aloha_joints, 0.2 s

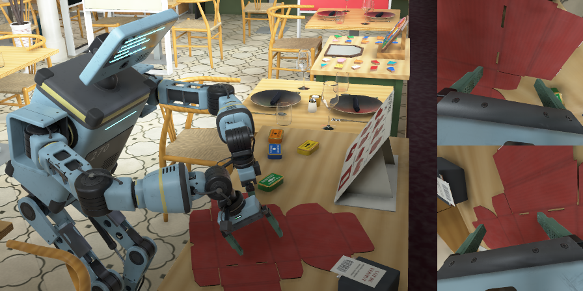R joints 114 30 -77 62 77 -65 -81, 748 -212 869, 44 22 -87, -80 -33 -50, 110. L joints 121 9 -93 69 80 -87 93, 619 41 839, 15 9 -98, -53 85 0, 110. Torso joints 336. Base. Camera 1196 -1307 1692, -41 81 -42, 90 44 -4
[2.111, 0.154, -1.625, 1.208, 1.397, -1.521, 1.617, 1.00, 1.987, 0.520, -1.352, 1.085, 1.346, -1.127, -1.413, 1.00, 0.336, 0.000, 0.000, 0.000]

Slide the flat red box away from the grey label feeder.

[2.112, 0.155, -1.625, 1.209, 1.398, -1.520, 1.617, 1.00, 1.977, 0.429, -1.315, 0.868, 1.407, -1.080, -1.704, 1.00, 0.336, 0.000, 0.000, 0.000]
